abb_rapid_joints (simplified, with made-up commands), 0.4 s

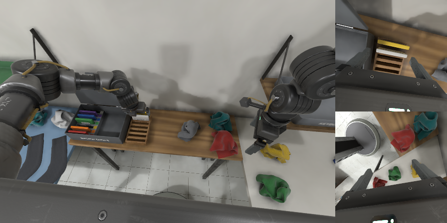R joints -58 146 41 137 -51 -1 112, 380 -271 302, 0 0 -100, 94 -34 0, 110. L joints 76 29 -107 89 -57 -26 147, 570 218 110, 28 0 -96, 0 -100 0, 110. Torso joints 893. Base. Head 6 54. Camera 123 6 778, 58 6 -81, 10 -99 0
T_ROB_R: MoveAbsJ [-57.5,146.4,41.4,137.4,-51.2,-1.2,111.9], v10, fine, tool0;
T_ROB_R: g_MoveTo 110.0;
T_ROB_L: MoveAbsJ [75.8,28.6,-107.2,89.4,-56.8,-26.4,147.0], v10, fine, tool0;
T_ROB_L: g_MoveTo 110.0;
Set_torso [892.7];
Set_base [0.0,0.0,0.0];
Set_head [5.8,54.5];

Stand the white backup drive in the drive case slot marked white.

T_ROB_R: MoveAbsJ [-57.7,146.3,41.3,137.3,-51.2,-1.4,111.7], v10, fine, tool0;
T_ROB_L: MoveAbsJ [73.2,26.6,-109.2,84.9,-51.9,-26.8,144.4], v80, fine, tool0;
Set_torso [893.6];
